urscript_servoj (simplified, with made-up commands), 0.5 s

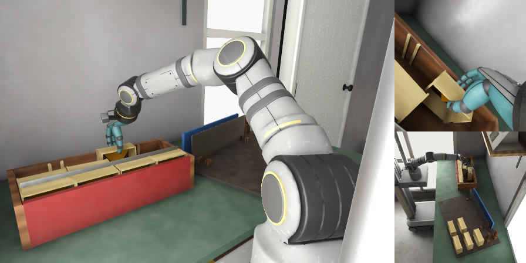R joints 29 52 47 73 -57 36 32, 664 17 135, 1 2 -100, 100 0 1, 38, tips 13 14 104, 20 64 105, 5 64 105. Torso joints 584. Base. Camera -74 300 428, 74 -60 -30, -63 -78 2
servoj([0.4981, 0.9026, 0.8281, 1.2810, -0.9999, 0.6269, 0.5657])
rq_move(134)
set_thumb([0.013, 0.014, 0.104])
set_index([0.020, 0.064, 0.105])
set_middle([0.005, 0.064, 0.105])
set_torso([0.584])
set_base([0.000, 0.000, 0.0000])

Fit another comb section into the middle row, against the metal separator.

servoj([0.3011, 0.9162, 0.7616, 1.2094, -1.0377, 0.6721, 0.7075])
rq_move(180)
set_thumb([0.014, 0.021, 0.103])
set_index([0.020, 0.061, 0.105])
set_middle([0.005, 0.061, 0.104])
set_base([0.000, 0.000, -0.0001])
